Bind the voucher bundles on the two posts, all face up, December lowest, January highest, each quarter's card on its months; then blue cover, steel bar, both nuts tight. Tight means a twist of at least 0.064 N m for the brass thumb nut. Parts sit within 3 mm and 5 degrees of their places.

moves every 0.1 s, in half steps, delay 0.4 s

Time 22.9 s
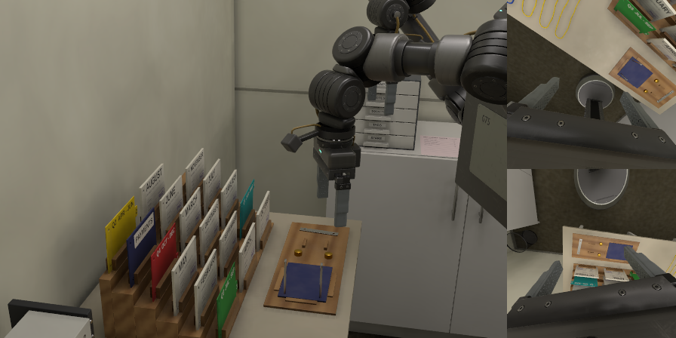C521 R575604619500600500519500402110e581540681 L539622517500600500481500598110e597547491

hold
R500498500 L500498500
R500490500e500490500 L500490500e500490500
R500480500e500480500 L500480500e500480500
R500472500e498472501 L500472500e500472500
R501464502e500464500 L502464499e500464500
R500456500e502458499 L500456500e501458502
R502448499e509452499 L501448502e502454503
R502450499e510450500 L501450502e502454503
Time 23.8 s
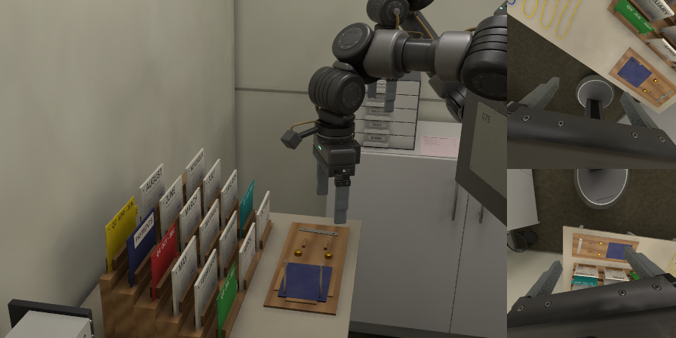C521 R575601619500600500519500402110e581538681 L539620517500600500481500598110e597545491

R501456502e500456500 L502456499e500456500
R500456500e500456500 L502456499e500456500
R499456498e500456500 L500456500e500456500
R500456500e500456500 L500456500e500458500
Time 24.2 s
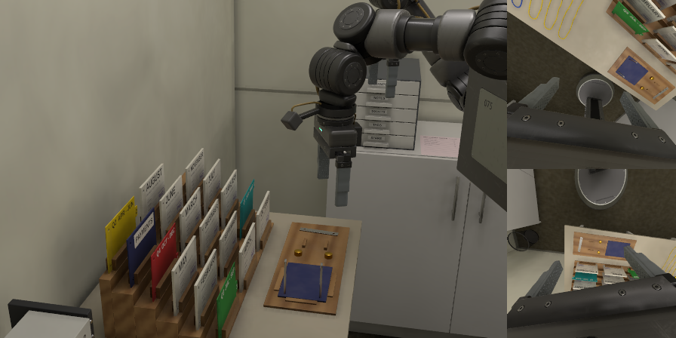C521 R575592619500600500519500402110e582529681 L539610517500600500481500598110e597536491

R501456502e500456500 L500456500e500458500
R500454500e501454502 L500454500e500456500
R500454500e500454500 L500454500e500454500
R500456500e500456500 L500456500e500456500
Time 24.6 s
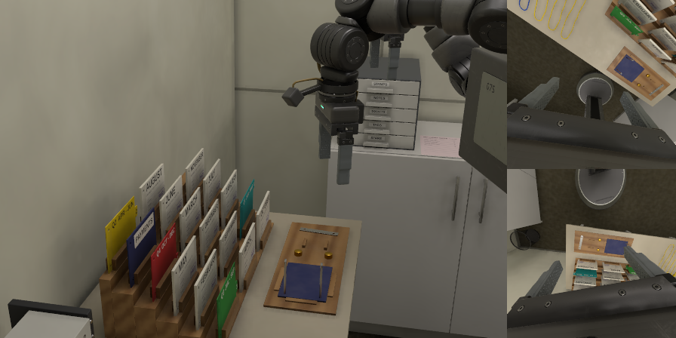C521 R575582618500600500519500402110e582519681 L539601517500600500481500598110e597526491

R500456500e503456500 L500454500e501456502
R500458500e497460500 L500458500e500458500
R500458500e497460500 L500458500e500458500
R500456500e499458498 L500458500e500456500
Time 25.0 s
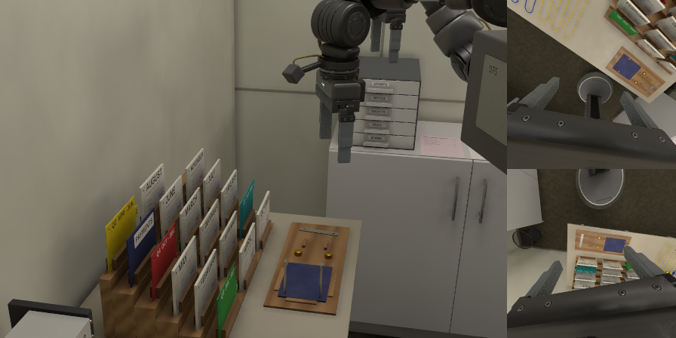C521 R575573619500600500519500402110e582509681 L539591517500600500481500598110e597517491

R500452500e506452501 L500454500e501454502
R502454499e497456500 L502454499e500456500
R503456500e499458498 L503454500e500456500
R500458500e503456500 L500456500e500458500
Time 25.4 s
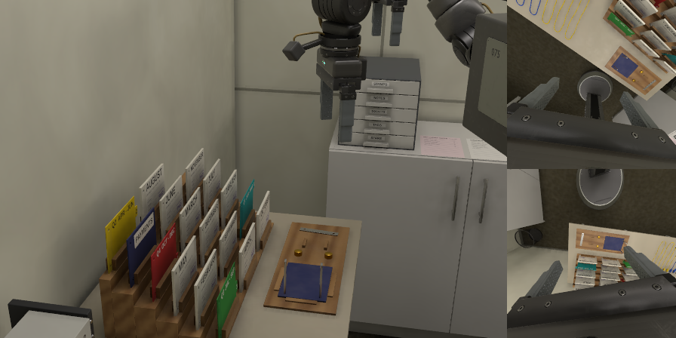C521 R575565619500600500519500402110e582500681 L539583517500600500481500598110e597507491

R500458500e498458501 L500458500e500458500
R500456500e500458500 L500458500e500458500
R500456500e501456502 L500456500e500456500
R500460500e494460499 L500460500e499458498
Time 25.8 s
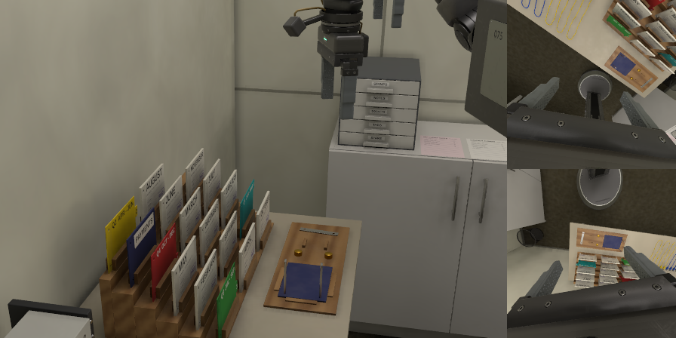C521 R575554619500600500519500402110e582490681 L539572517500600500481500598110e597498491

R500468500e488466501 L500468500e498462497
R500478500e491474501 L500478500e497472495
R500486500e498484501 L500486500e500484497
hold
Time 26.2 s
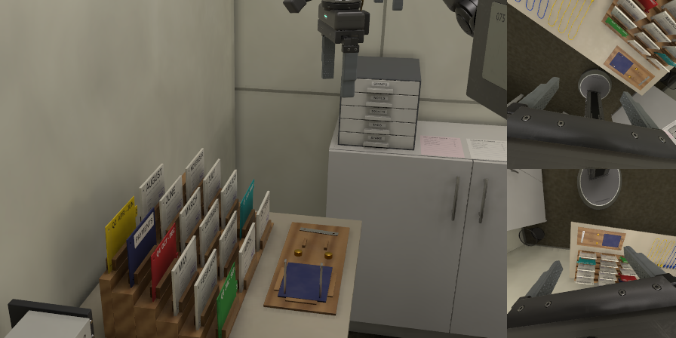C521 R575544619500600500519500402110e582481681 L539563517500600500481500598110e597489491

hold
hold
R500498500
hold
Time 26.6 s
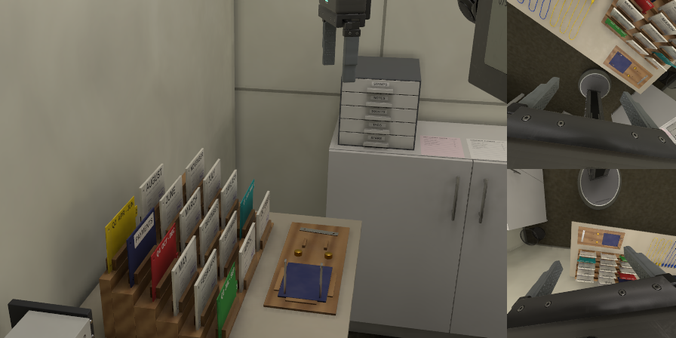C521 R575539619500600500519500402110e581475681 L539558517500600500481500598110e597482491

B502500502
B508500511
B518500526
Re506494501 L495502493 B530501541
B539502554
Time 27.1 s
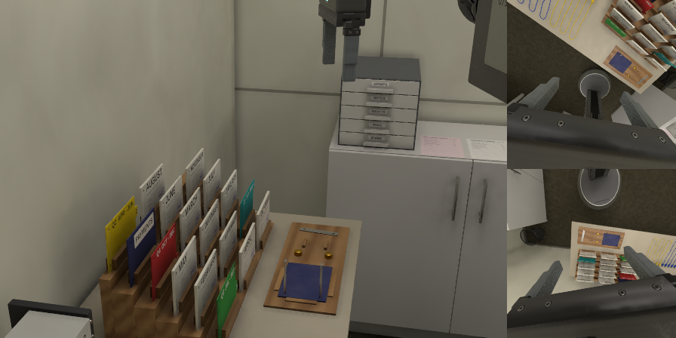C521 R575539619500600500519500402110e581475681 L539557517500600500481500598110e597482491

R485502486e510492500 B546503563
Re510494500 L493506490 B551503569
B553503570
L507496500 B554503572
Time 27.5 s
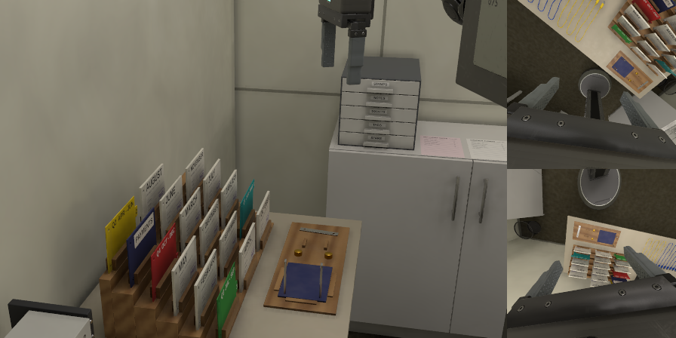C521 R565539609499600500527500404110e568475674 L538556505500600500472500596110e597482484

B549503567
B544503561
B536502549
L505498504 B528501536
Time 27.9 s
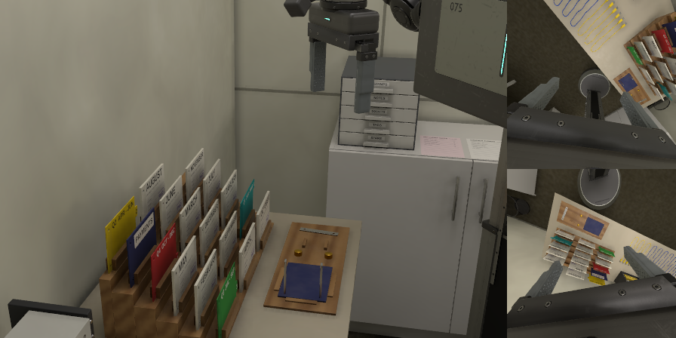C521 R542539583500600500544500410110e534474647 L535558476500600500455500590110e599482466

R506498508 B517501522
R506498513e493506497 L504494512 B507501508
R506498515e485512493 L502492513 B502500494
B502500482
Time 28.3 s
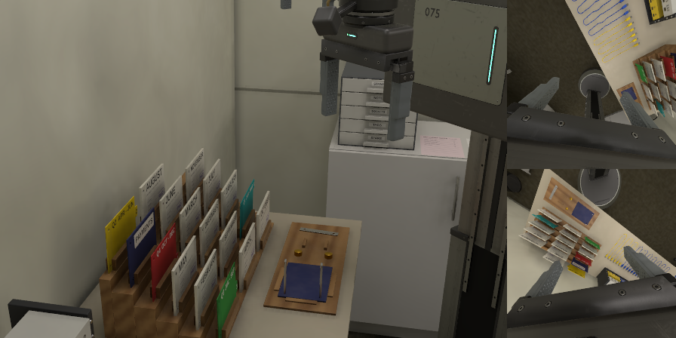C521 R526539552500600501561500421110e507474616 L540558445500600501439500579110e604482451

B504500471
L494504499 B507500462
B509500453
R496500498 B510500443
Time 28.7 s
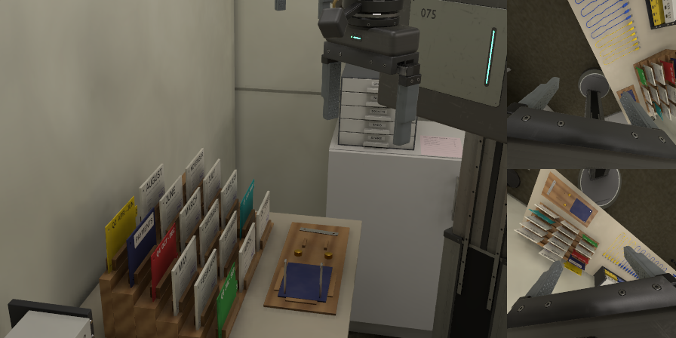C521 R524539551500600500562500422110e500475609 L540557444500600500438500578110e604482447

L497498502 B511500435
B512500430
R501500509 L501496509 B513499426
B514499420
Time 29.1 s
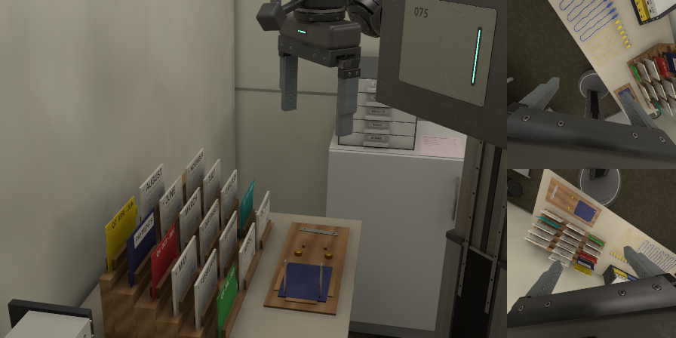C521 R520539560500600500552500415110e503475619 L522558452500600500448500585110e589482448

B515499419
L499502498 B515499418
B514499419
B513499423
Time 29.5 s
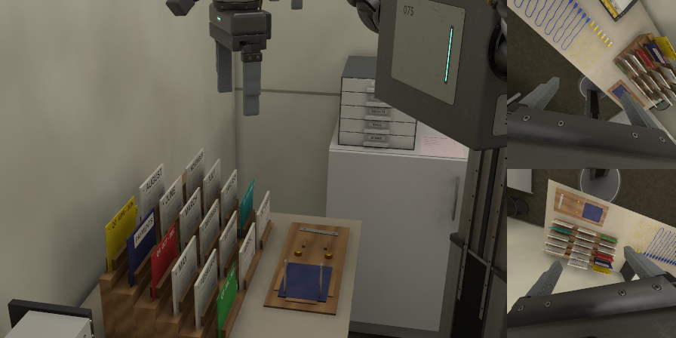C521 R517539579500600500533500406110e512475640 L496557474500600500467500594110e561482454

B513499426
B513499432
B511500439
L499500496 B509500448
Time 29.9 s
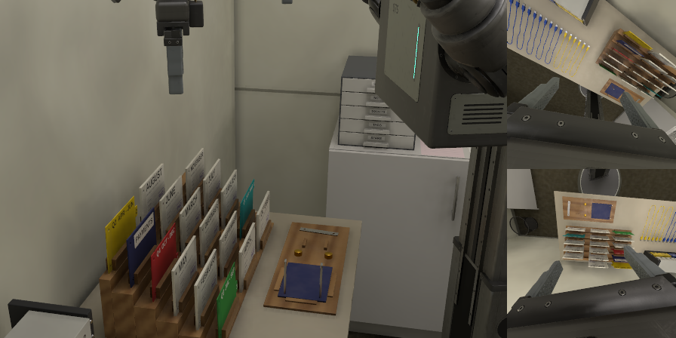C521 R517539600500600500510500400110e527475660 L471558502501600500490500600110e531482468

B508500457
B507500466
R502498496 L502498496 B504500477
B502500488
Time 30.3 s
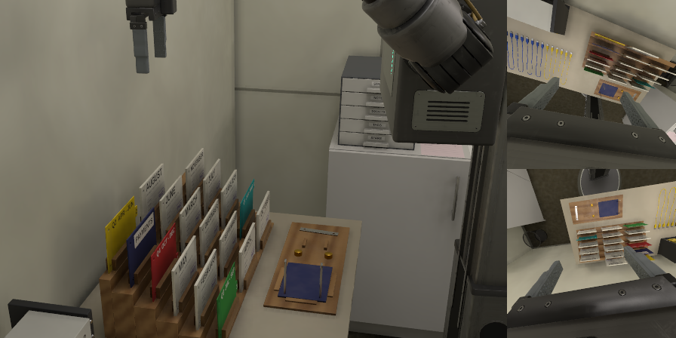C521 R522539617500600500490500401110e544475674 L458557530500600500510500599110e508482486

L501500494
L501500494
R499500496
hold
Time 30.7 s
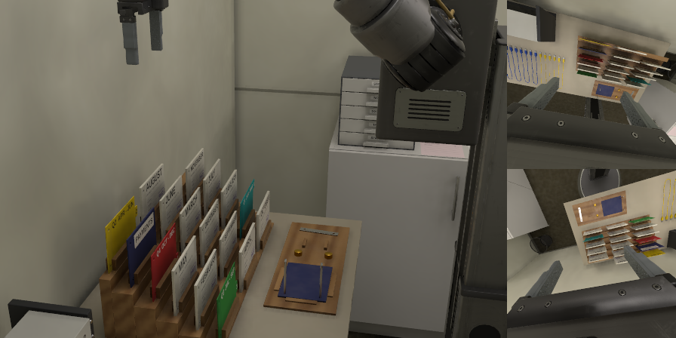C521 R525539624500600500481500402110e553475680 L453557543500600500519500598110e498482497

hold
hold
hold
hold
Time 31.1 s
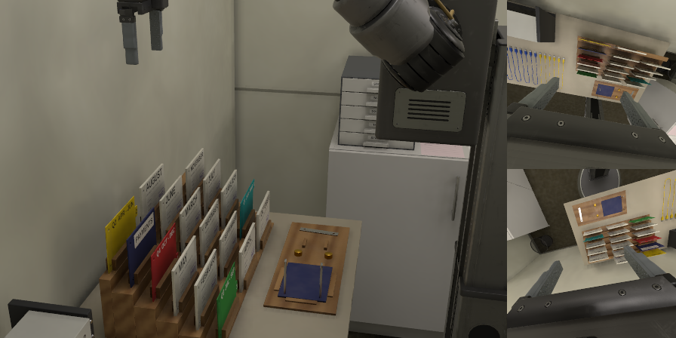C521 R525539623500600500481500402110e554475680 L453557542500600500519500598110e497482497

hold
R491520491500510500460e498498497 L508516497500510500500
R480546485500520500460e493496490 L514532495500520503500
R471566479500528500460e486496480 L520548493500528503500
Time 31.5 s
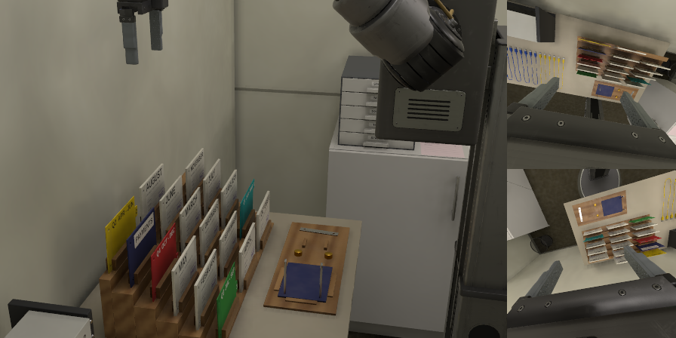C521 R525539624500600500481500402110e554475680 L453557543500600500519500598110e497482497

R464578477500534500460e468504476 L523556491500534503500
R461584473500536500460e445520478 L526560491501538504500
R461588473498538501460e429534479 L526562491501540504500
R461586473498538501474e428540478 L526562491500538503500
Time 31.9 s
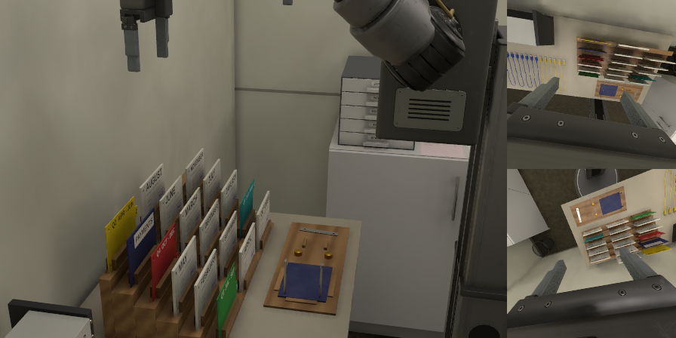C521 R522546622500600500471500404089e553475678 L455562542499600500529501596110e497483495

R463588475498538501500 L527562493500538503500
R463586475498536501500 L527558493500536503500
R461586473500538500500 L529560492500538503500
R463586472500538500500 L527560493501538504500
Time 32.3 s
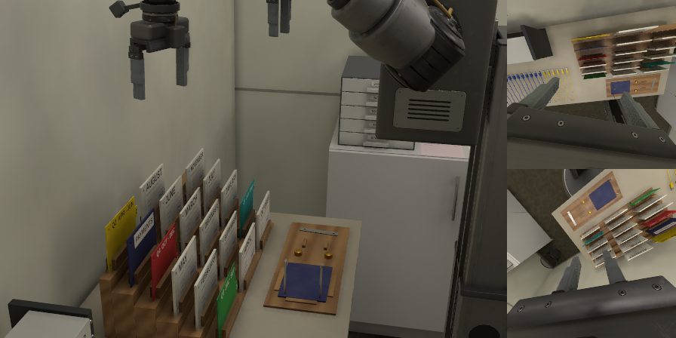C521 R514564616500600501447501415033e542478673 L461575540496600500554502584110e494487488

R461588473500538503500 L526560491501538504500
R461586473500536503500 L527560493500538503500e487524495
R463586475498536501500 L527560493500536503500
R463588475498538501500 L530560494501538504500
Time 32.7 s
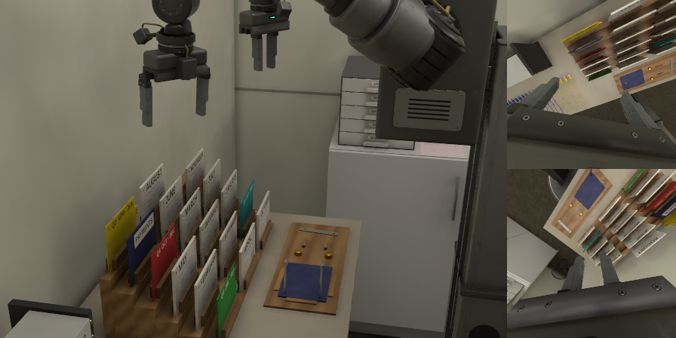C521 R506582611501600500426501433028e527489667 L467588539494600501576504565110e491493485

R463586475501538502500 L528558495501538504500
R461586473501538502500 L529562492498538504500
R461586473498538501500 L526560491500536503500e477556492
R461588473498538501500 L527560493500538503500e476562487
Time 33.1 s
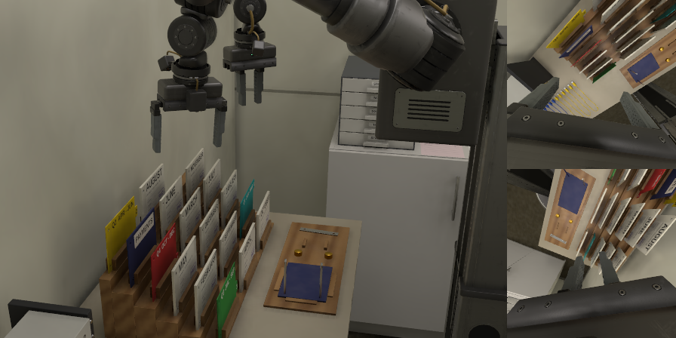C521 R498601605501600500410501456028e514503660 L472601537492600503591506542110e487499483

R461588473501538502500 L527560493501538504500e481556494
R463586475501536502500 L527560493501538504500
R464588477498536501500 L529560492499536506500e483564497
R463594479498532501500 L530562494498538504500e483576490
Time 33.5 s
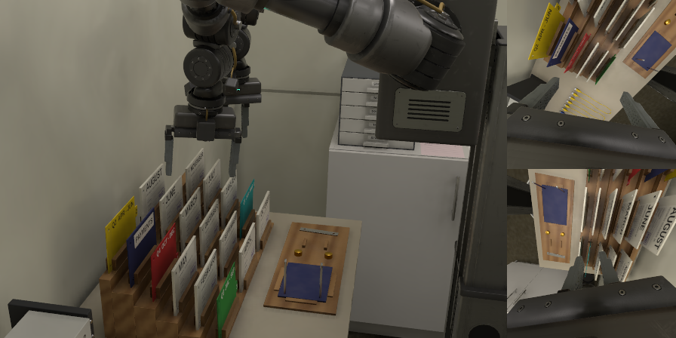C521 R490619600501600500402501483028e506518653 L478614536490599506598509515110e483509482

R465594485501522502500 L527558493500536503500
R473582492501512502500 L521548495500530503500
R482560498500506503500 L517534496500522503500
R491532501 L512518499501512502500
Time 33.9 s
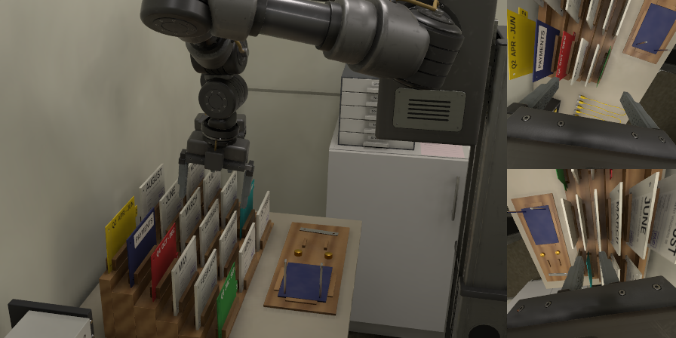C521 R482638594501600500400501509028e501535644 L484628534488599508598513486110e479521481

R500510503
R501500502
hold
R499502498
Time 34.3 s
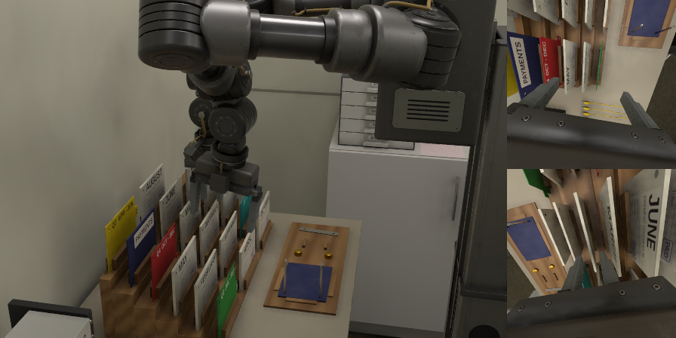C521 R477654593500600500402500518028e499548638 L488637533488599510593514467110e477533480

R500516500
R503530500
R503534500
R503532500
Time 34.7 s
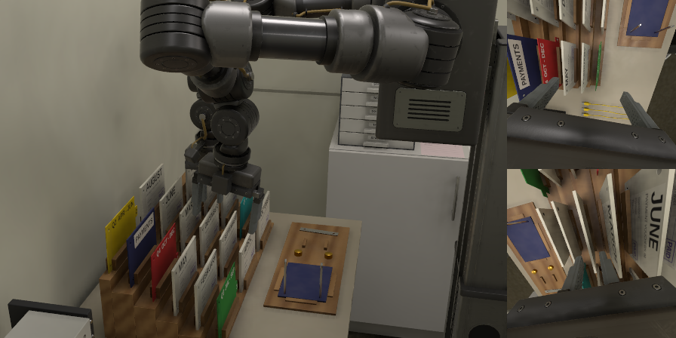C521 R477654593500600500402500518028e500550638 L489637533488599511593515466110e477534479

R502518499
hold
hold
R500500500500500500472
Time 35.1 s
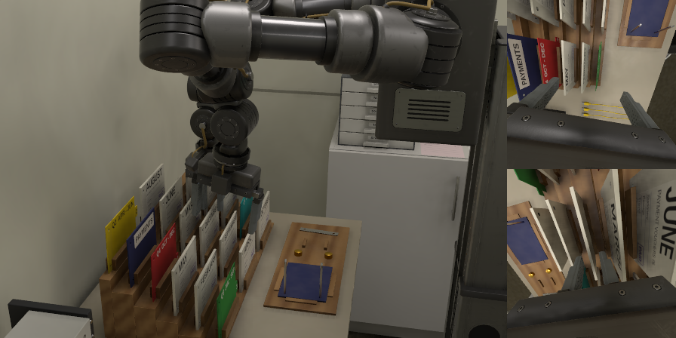C521 R477660593500600500402500518028e500554638 L489637533488599511593514467110e477534479

hold
R501500502
hold
hold
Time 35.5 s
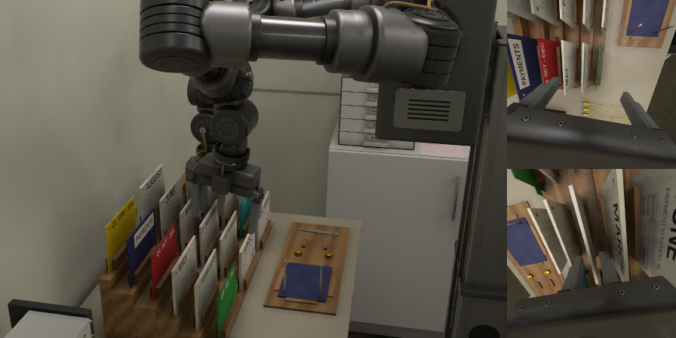C521 R478662593500600500402500517028e500555637 L488637533488599511593514467110e477534479

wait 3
R500472500 L500496507502504503500
R500442500 L499492516503508505500
R502416499 L499488526506512508500
R502402499 L498486531508516511500
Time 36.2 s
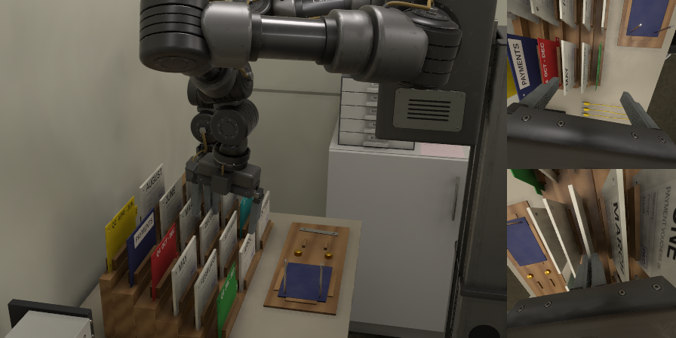C521 R478662593500600500402500518004e500555637 L488637533488599511593514467110e477534479

R501394502498502497500 L495484535509518513500
R503398500497506492500 L497484537510518515500
R506428501492514486500 L498484538510518515500
R510460500487522482500 L498484538510518515500
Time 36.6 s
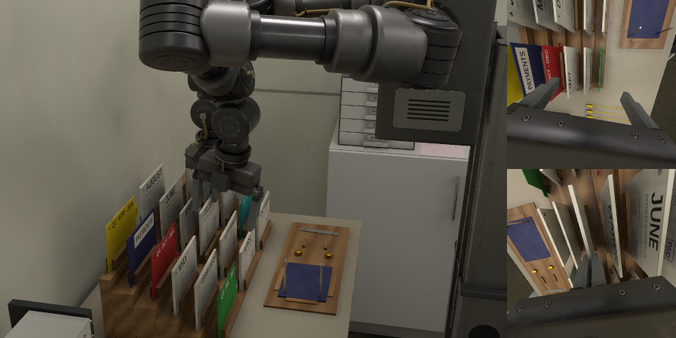C521 R478651593500600500402500517004e500548639 L488636536486598514591519462110e477534480

R511484502485526479500 L497484537509520513500
R511494505485526479500 L497484537509520513500
R510496503483528480500 L498482538512518514500e500500500
R510496500483526480500 L497482537512518514500e498504501
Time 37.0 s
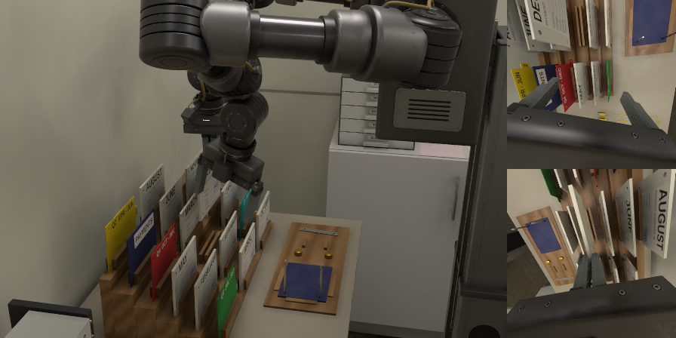C521 R478631593504600497403505522004e501534644 L487632544478595523582531452110e476534482

R510496500482526478500 L497482537509518513500e499512498
R511498502485526479500 L498482536509518513500e498516497
R508496501485526479500 L498482538510518515500e501516494
R508496501485526479500 L499482537512518514500
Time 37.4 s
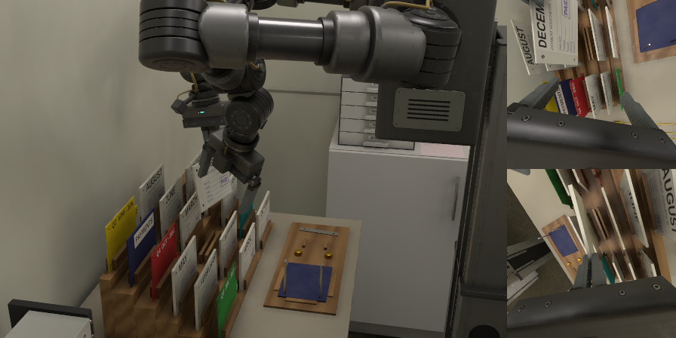C521 R480629593518597484411523539004e502537651 L486629552473590533571542444110e476535483

R508494501483526480500 L499482537511518512500
R508494501483526480500 L497482537509520513500
R508494501483526480500 L497488541510520515500
R507496500485526479500 L494496546510518515500
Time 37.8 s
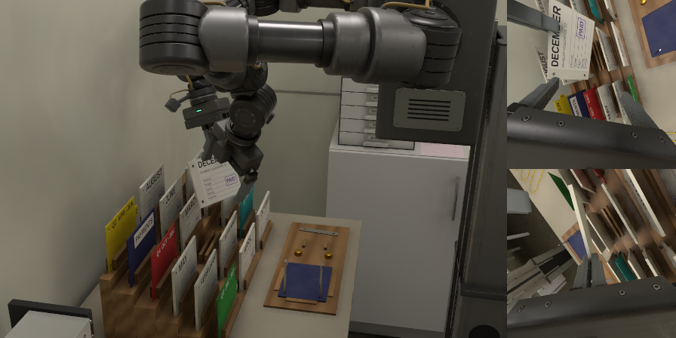C521 R482628594528591468425541552004e504543658 L486625560469584543558553438110e476537483

R507496500485526479500 L489512550510514510500
R506494501483524480500 L485526548506510505500
R504494502486520483500 L487528536
R504496502491516487500 L490520524501502502500
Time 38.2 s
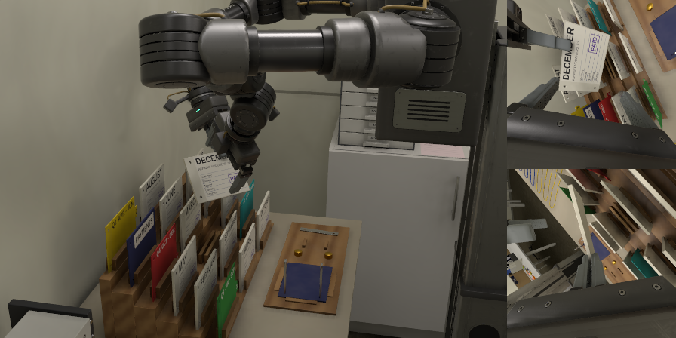C521 R484627594533581452444558559004e507550666 L485622568468578554543563435110e476543480

L496510512e500512507
Le500500503
R500498497
hold
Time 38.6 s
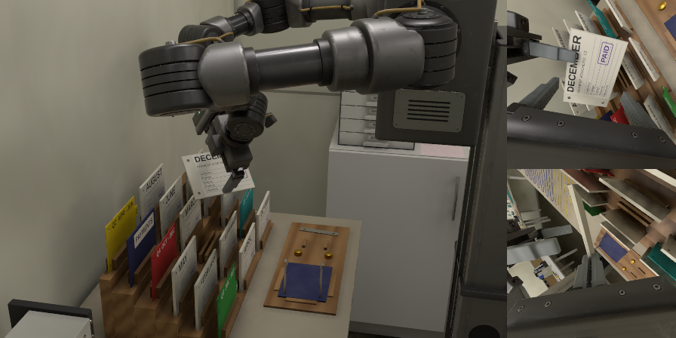C521 R485626594535571439462570560004e511557673 L482625577468574559535567435110e476553482

L498504501
L494512512
L491522521502500499500
L491522521
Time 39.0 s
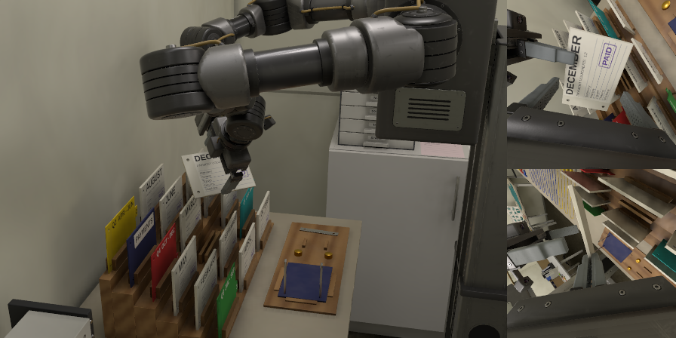C521 R486626594535568436468573560004e512558674 L482627580468573560534568435110e476554483

L492516516
L495510511
L497506507
L500504503
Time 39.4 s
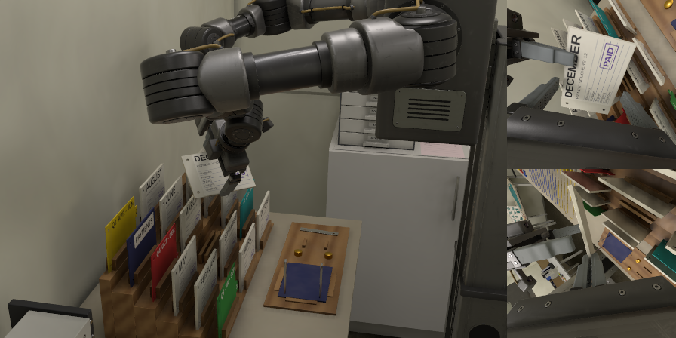C521 R486626594535568436468573560004e512558674 L480630582468573560535568435110e476557484

hold
hold
L500500500500500500486
hold
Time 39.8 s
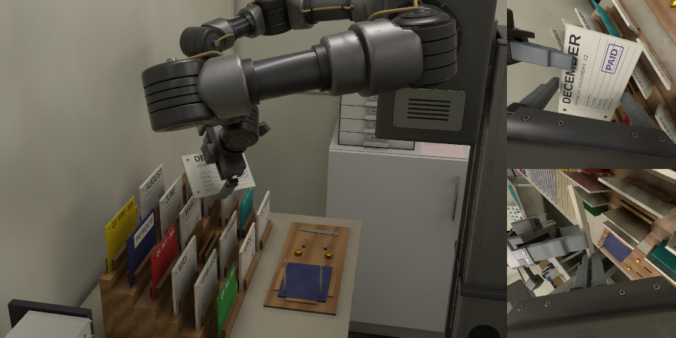C521 R485626594535568436468573560004e512558674 L479633584468573561535568436110e476560486

hold
hold
L502498499
hold
L500498500500500500490
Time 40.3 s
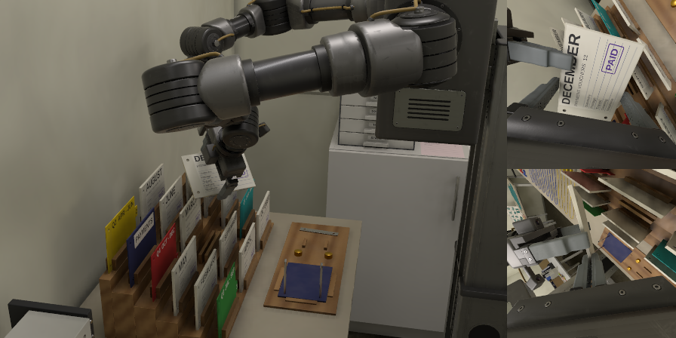C521 R485626594535568436468573560004e512558674 L479633585468573560535568436105e476560486

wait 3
R500500500500500500524
hold
L502500499
R502500499 L502500499
hold
hold
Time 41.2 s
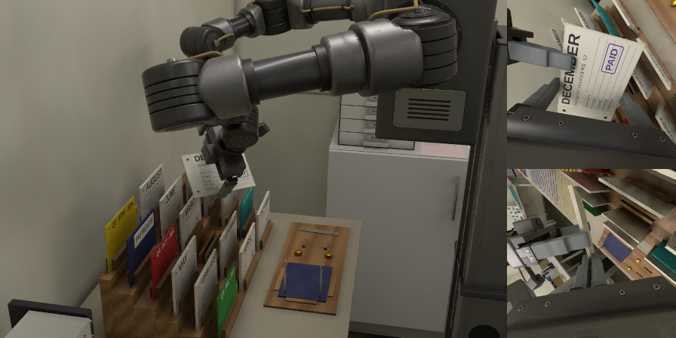C521 R485626594535568436468573560004e512558674 L479633585468573560535568435104e476560486

R498496504 L502500499500498500500
R491480519 L510508497498494497500
R483466534 L522518497495490493500
R478466552505492507500 L537528496490484490500e492494555
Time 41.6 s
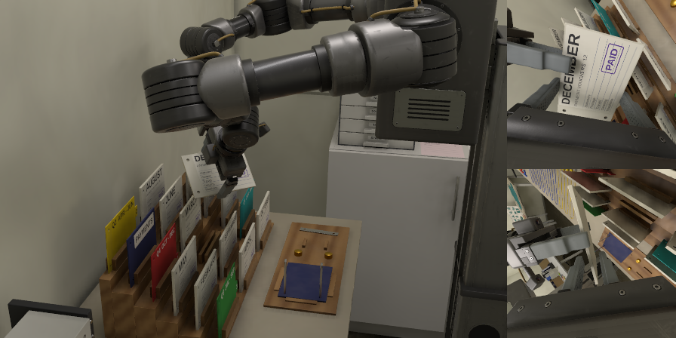C521 R486626594535568436468573560028e512558674 L479633584468573560535568436104e476560486

R480476561509482513500 L545534495487478485500
R483490559513476518500 L549536492486476483500
R486506549515474521500 L549538492487476482500
R488514543518474522500 L550538491487478482500
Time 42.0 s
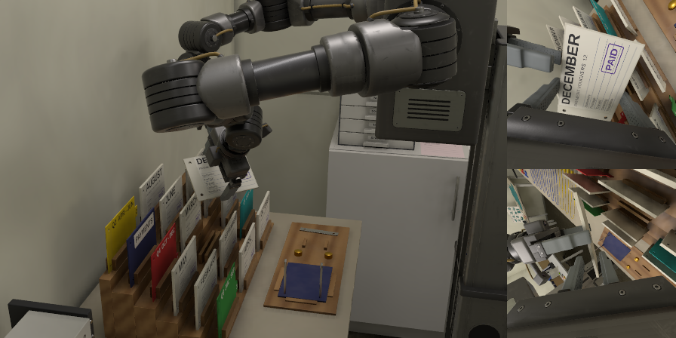C521 R483622598534568436468573560028e512555675 L481635584468575558539566436104e476560488

R488514543518474522500 L550538491486478483500
R490514544518474522500 L550536491487476485500
R491514546517472520500 L551538493487476485500e514508578
R490514544515472521500 L551538493486476483500
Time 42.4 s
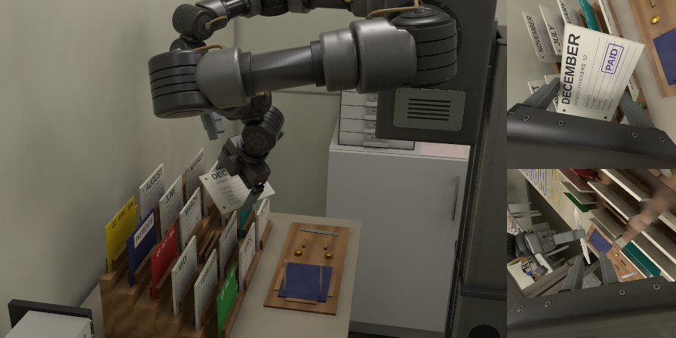C521 R479620610534577447450563559028e510544674 L491642583469583546557555439104e475560504

R488514543516474523500 L551536493486476483500
R487512544518474522500 L550536491487478482500
R487512544517474520500 L550536491487478482500
R487510541515474521500 L550536491488476484500
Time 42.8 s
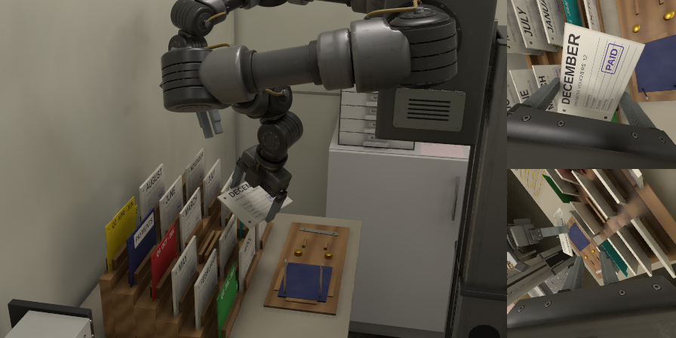C521 R477623619530588464430546554028e509538671 L502651581473590533573542445104e478562520

R487512544516474523500 L551536493488476484500
R487512544518474522500e506478505 L554536493487478482500
R484514543517474520500 L554536493487478482500
R475532540514476520500 L551534493488478484500
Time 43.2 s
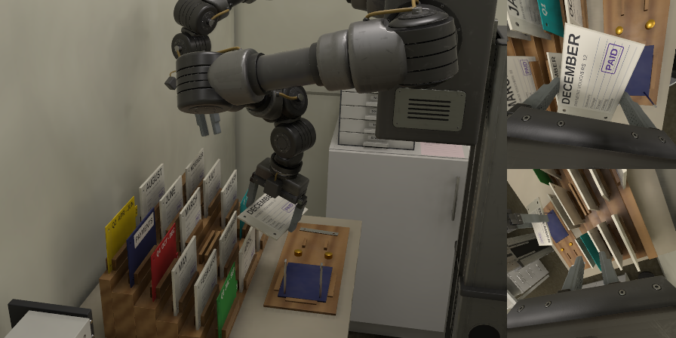C521 R474626629521596479414528543028e510533671 L513659580481596520586526456104e482567531

R465550537512480516500 L549532492487478485500
R467556526507488510500 L538526495489482488500
R472552512503494505500 L528518498493488490500
R483532504 L515508497
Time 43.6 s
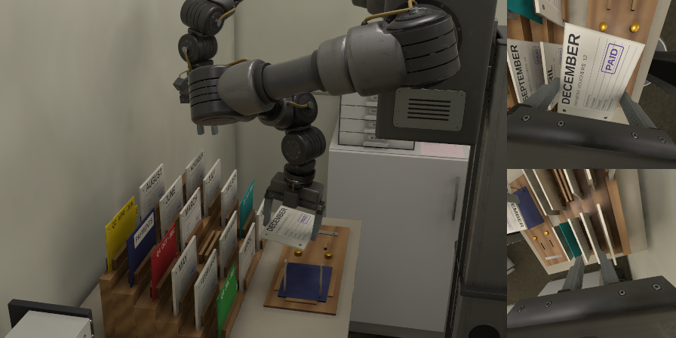C521 R471628638508599494404510527028e511530672 L524667578490599508595512470104e487575537

L506502498
hold
hold
hold
